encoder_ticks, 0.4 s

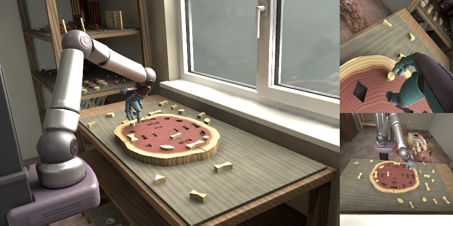R joints -49 39 -27 85 -119 -60 77, 472 369 85, 3 0 -100, -15 99 -1, 45, tips 15 17 124, 24 77 126, 6 77 125, -10 40 66, -21 39 59. Torso joints 516. Base. Camera -94 -979 582, 46 83 -31, 86 -50 -6
1493,2490,1741,3012,697,1360,2926,45,15,17,124,24,77,126,6,77,125,-10,40,66,-21,39,59,516,0,0,2048

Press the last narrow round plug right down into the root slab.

1508,2488,1747,3040,719,1388,2868,45,15,16,124,24,77,125,5,77,125,-10,40,66,-21,39,60,516,0,0,2048
